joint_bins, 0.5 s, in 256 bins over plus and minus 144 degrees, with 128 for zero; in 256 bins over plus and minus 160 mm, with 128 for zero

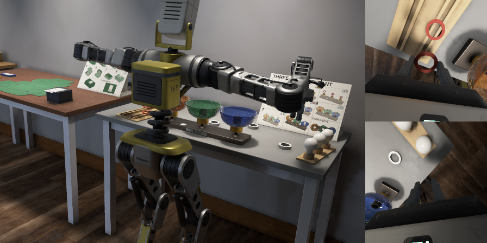R joints 106 109 -91 121 -87 104 -131, 250 -470 198, 0 0 -100, -60 -80 0, 28. L joints 64 97 -75 132 85 -80 -133, 281 368 108, 1 0 -100, 19 -98 0, 57. Torso joints 402. Base. Camera -1179 -831 599, 81 51 -30, 54 -84 5

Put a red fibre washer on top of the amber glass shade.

128 128 128 128 128 128 128 65 141 112 132 130 136 113 146 110 129 128 128 128
